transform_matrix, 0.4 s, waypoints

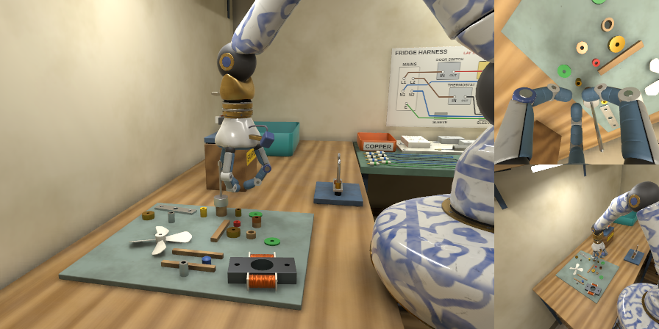R 498 -86 67, 0 -1 -100, 87 50 0, 17, tips 0 -16 132, 15 9 132, -14 8 132. Base. Camera 211 558 290, 37 -90 -24, -92 -38 -1
matrix: -0.497 0.868 0.004 0.498 0.868 0.497 -0.010 -0.086 -0.010 -0.001 -1.000 0.067; gripper: 0.017; thumb: 0.000 -0.016 0.132; index: 0.015 0.009 0.132; middle: -0.014 0.008 0.132
base: 0.000 0.000 0.000

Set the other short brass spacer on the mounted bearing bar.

matrix: -0.496 0.868 0.005 0.497 0.868 0.496 -0.009 -0.086 -0.011 0.000 -1.000 0.067; gripper: 0.000; thumb: 0.000 -0.005 0.136; index: 0.008 0.005 0.134; middle: -0.008 0.005 0.134
